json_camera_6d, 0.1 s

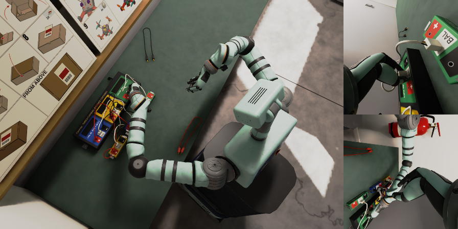R 74 -124 1180, -69 13 72, -23 90 -38, 10, tips 12 24 105, 13 55 105, 5 36 62. L -220 -122 1408, -57 8 82, -14 97 -20, 3, tips 9 -30 104, 12 -55 106, 5 -38 53. Base. Camera 1333, 8 -37 -93
{"right": {"position": [0.074, -0.124, 1.180], "rotation": [0.688, 0.427, 0.587, -0.232, 0.896, -0.380], "gripper": 0.010, "thumb": [0.012, 0.024, 0.105], "index": [0.013, 0.055, 0.105], "middle": [0.005, 0.036, 0.062]}, "left": {"position": [-0.220, -0.122, 1.408], "rotation": [0.807, 0.231, 0.544, -0.143, 0.969, -0.199], "gripper": 0.003, "thumb": [0.009, -0.030, 0.104], "index": [0.012, -0.055, 0.106], "middle": [0.005, -0.038, 0.053]}, "base": [0.000, 0.000, 0.000]}

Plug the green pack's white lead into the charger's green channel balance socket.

{"right": {"position": [0.073, -0.125, 1.180], "rotation": [0.689, 0.427, 0.586, -0.232, 0.896, -0.380], "gripper": 0.010, "thumb": [0.012, 0.024, 0.104], "index": [0.013, 0.055, 0.105], "middle": [0.005, 0.036, 0.062]}, "left": {"position": [-0.221, -0.117, 1.416], "rotation": [0.812, 0.203, 0.547, -0.117, 0.975, -0.189], "gripper": 0.000, "thumb": [0.016, -0.041, 0.101], "index": [0.014, -0.041, 0.102], "middle": [0.005, -0.038, 0.053]}, "base": [0.000, 0.000, 0.000]}
